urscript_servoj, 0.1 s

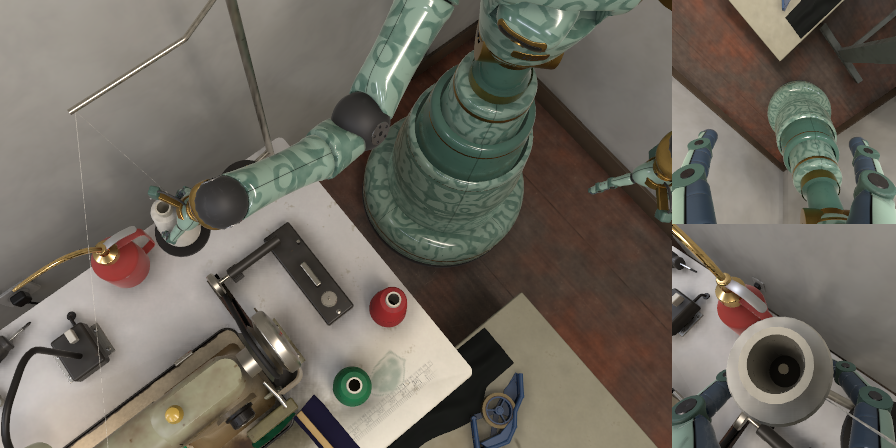R joints 59 17 37 64 -51 -89 134, 427 -526 169, -7 -60 -80, -99 10 1, 44, tips 0 -28 96, 0 26 96. L joints 90 52 -76 126 -86 100 -15, 325 134 219, 0 0 -100, 0 -100 0, 83, tips 0 50 96, 0 -49 97. Torso joints 353. Camera 653 -252 1004, -28 -3 -96, -12 99 0
servoj([1.0275, 0.2906, 0.6463, 1.1167, -0.8862, -1.5587, 2.3437]) # right
rq_move(122) # right
set_thumb([0.000, -0.028, 0.096]) # right
set_index([0.000, 0.026, 0.096]) # right
servoj([1.5776, 0.9022, -1.3319, 2.2073, -1.5079, 1.7425, -0.2664]) # left
rq_move(0) # left
set_thumb([0.000, 0.050, 0.096]) # left
set_index([0.000, -0.049, 0.097]) # left
set_torso([0.353])

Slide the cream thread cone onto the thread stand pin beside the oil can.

servoj([1.0273, 0.2910, 0.6468, 1.1149, -0.8858, -1.5578, 2.3444]) # right
rq_move(109) # right
set_thumb([0.000, -0.031, 0.096]) # right
set_index([0.000, 0.029, 0.097]) # right
